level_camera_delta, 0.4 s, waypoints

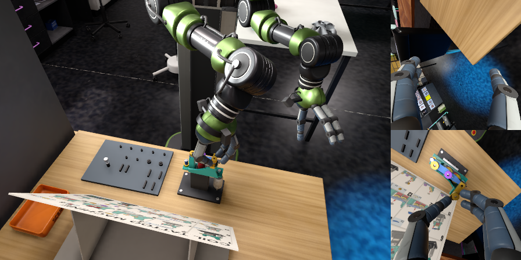R 52 492 378, 5 100 2, 89 -5 46, 16, tips 0 -17 145, 12 16 147, -12 16 146. L 343 525 480, 20 72 -66, -21 69 69, 126, tips 0 75 145, 12 -74 147, -12 -74 147. Base. Camera 1533, 1 72 69, 100 -1 0

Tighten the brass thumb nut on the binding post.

R500503499500497500487t500506500i500496500m500492500 L500500500i500500500m500500500 B500500500
